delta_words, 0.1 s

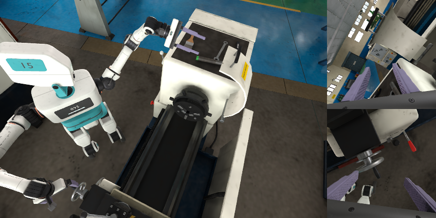R -461 1040 46, 0 100 0, -84 0 -54, 128. L 224 540 682, 95 16 -27, -29 76 -57, 62. Camera 2081, 7 87 49, 100 -8 0

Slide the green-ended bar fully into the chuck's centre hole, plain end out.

R right 0 tipaway 0 L left 3 down 28 away 31 tipnear 8 ccw 5 tipleft 9
